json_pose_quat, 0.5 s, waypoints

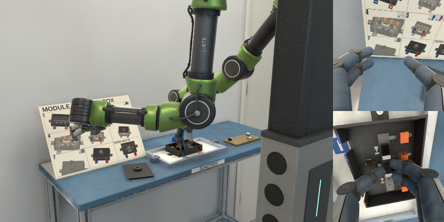R 550 -111 892, 13 -2 -99, 99 -1 13, 6, tips 0 -12 144, 12 10 145, -12 11 145. L 500 402 1060, 82 -3 -58, -3 -100 0, 50, tips 0 34 146, 12 -33 146, -12 -33 147. Base. Camera -617 861 1434, 78 -58 -24, -60 -80 0
{"right": {"position": [0.550, -0.111, 0.892], "rotation": [0.050, 0.708, 0.703, 0.039], "gripper": 0.006, "thumb": [0.000, -0.012, 0.144], "index": [0.012, 0.010, 0.145], "middle": [-0.012, 0.011, 0.145]}, "left": {"position": [0.500, 0.402, 1.060], "rotation": [0.008, 0.888, -0.013, 0.460], "gripper": 0.050, "thumb": [0.000, 0.034, 0.146], "index": [0.012, -0.033, 0.146], "middle": [-0.012, -0.033, 0.147]}, "base": [0.000, 0.000, 0.000]}

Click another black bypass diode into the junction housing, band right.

{"right": {"rotation": [0.050, 0.708, 0.703, 0.037], "gripper": 0.000, "thumb": [0.000, 0.007, 0.135], "index": [0.012, -0.004, 0.140], "middle": [-0.012, -0.005, 0.139]}, "left": {"position": [0.502, 0.402, 1.059], "rotation": [0.007, 0.888, -0.013, 0.460], "thumb": [0.000, 0.035, 0.146], "index": [0.012, -0.032, 0.147], "middle": [-0.012, -0.032, 0.147]}}
